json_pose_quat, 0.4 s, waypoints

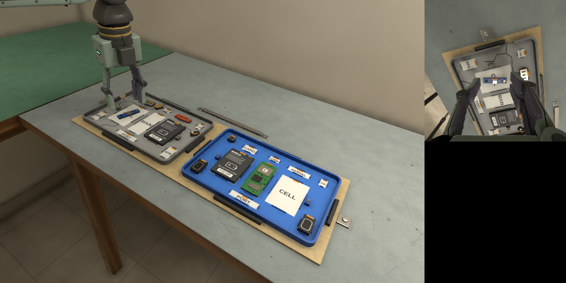R 723 124 45, 0 0 -100, 83 -55 0, 59. Camera 219 -205 381, 77 16 -62, 26 -96 7
{"arm": {"position": [0.723, 0.124, 0.045], "rotation": [0.001, 0.880, 0.474, 0.000], "gripper": 0.059}}

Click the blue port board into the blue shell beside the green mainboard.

{"arm": {"position": [0.722, 0.124, 0.023], "rotation": [0.001, 0.880, 0.475, 0.000], "gripper": 0.063}}
